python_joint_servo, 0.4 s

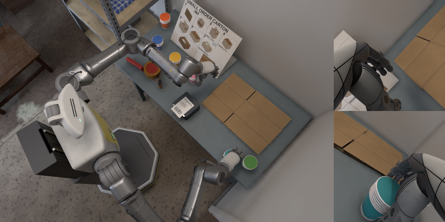R joints 3 75 -18 122 37 -46 45, 580 -451 76, 21 2 -98, 97 9 21, 88, tips 10 -1 134, 25 103 135, 7 103 135, -11 104 131. L joints 81 28 -68 94 49 -84 76, 716 -49 193, 0 0 -100, -99 10 0, 60, tips 13 -14 134, 25 -90 136, 6 -91 135, -11 -90 131. Torso joints 652. Base. Camera 284 -457 1374, 12 30 -95, 83 -55 -7
right.servo_j([0.051, 1.314, -0.309, 2.127, 0.639, -0.795, 0.794])
right.gripper.move(0.088)
right.move_thumb(0.010, -0.001, 0.134)
right.move_index(0.025, 0.103, 0.135)
right.move_middle(0.007, 0.103, 0.135)
right.move_ring(-0.011, 0.104, 0.131)
left.servo_j([1.413, 0.489, -1.193, 1.645, 0.852, -1.464, 1.326])
left.gripper.move(0.060)
left.move_thumb(0.013, -0.014, 0.134)
left.move_index(0.025, -0.090, 0.136)
left.move_middle(0.006, -0.091, 0.135)
left.move_ring(-0.011, -0.090, 0.131)
torso.move(0.652)
base.move(0.000, 0.000, 0.000)

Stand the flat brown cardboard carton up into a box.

right.servo_j([0.084, 1.377, -0.287, 2.150, 0.719, -0.817, 0.796])
right.gripper.move(0.084)
right.move_thumb(0.011, 0.003, 0.134)
right.move_index(0.025, 0.099, 0.135)
right.move_middle(0.007, 0.100, 0.135)
right.move_ring(-0.011, 0.101, 0.131)
left.servo_j([1.394, 0.485, -1.204, 1.645, 0.831, -1.453, 1.332])
left.gripper.move(0.059)
left.move_thumb(0.013, -0.013, 0.134)
left.move_index(0.025, -0.089, 0.136)
left.move_middle(0.006, -0.089, 0.135)
